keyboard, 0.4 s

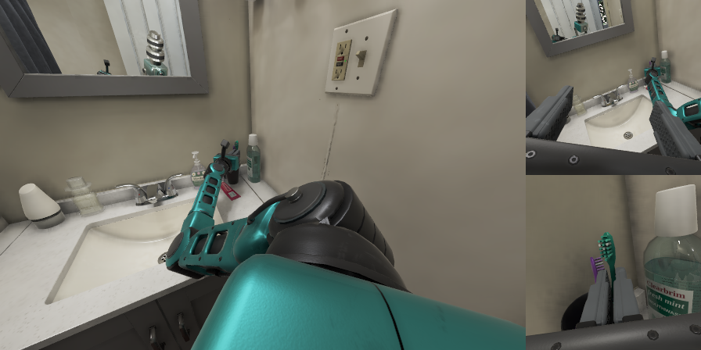R -121 279 747, 23 0 97, 97 -1 -23, 9. L -282 35 -9, -10 7 99, 91 41 6, 94. Camera 1244, 0 46 89, 100 0 0

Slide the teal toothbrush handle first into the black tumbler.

R> a1 f3 x9
